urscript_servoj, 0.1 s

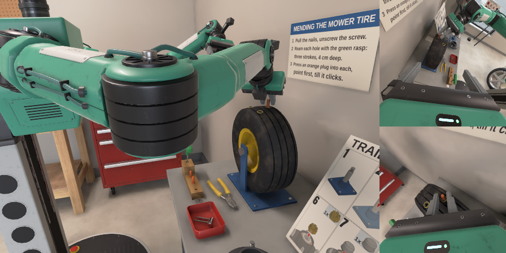R joints 76 60 -74 104 -99 48 5, 685 -246 313, 56 48 -67, 65 -76 -1, 20. L joints 74 23 -48 75 -72 84 -33, 678 26 423, -12 -80 -58, -97 -2 23, 110. Torso joints 634. Base. Camera 254 -846 483, 27 91 -32, 95 -30 -6
servoj([1.3191, 1.0403, -1.2895, 1.8239, -1.7294, 0.8315, 0.0812]) # right
rq_move(209) # right
servoj([1.2845, 0.4021, -0.8425, 1.3160, -1.2643, 1.4718, -0.5694]) # left
rq_move(0) # left
set_torso([0.634])
set_base([0.000, 0.000, 0.0000])

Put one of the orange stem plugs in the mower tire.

servoj([1.3194, 1.0407, -1.2891, 1.8238, -1.7284, 0.8323, 0.0808]) # right
rq_move(188) # right
set_base([0.000, 0.000, 0.0002])
